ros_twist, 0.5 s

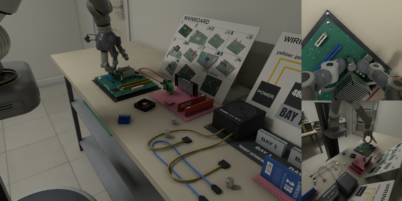R 502 222 60, 13 11 -99, 73 66 17, 18, tips 0 -23 176, 30 99 175, 0 19 178, -30 105 172. Camera 143 -760 434, 44 76 -47, 86 -51 -2

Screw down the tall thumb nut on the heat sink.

twist: {linear: {x: 0.001, y: 0.001, z: 0.001}, angular: {x: 0.00, y: -0.01, z: 1.59}}
gripper: {position: 0.012}
thumb: {thumb_x: 0.000, thumb_y: 0.008, thumb_z: 0.000}
index: {index_x: 0.000, index_y: 0.048, index_z: -0.034}
middle: {middle_x: 0.000, middle_y: -0.009, middle_z: 0.000}
ring: {ring_x: 0.000, ring_y: 0.041, ring_z: -0.031}
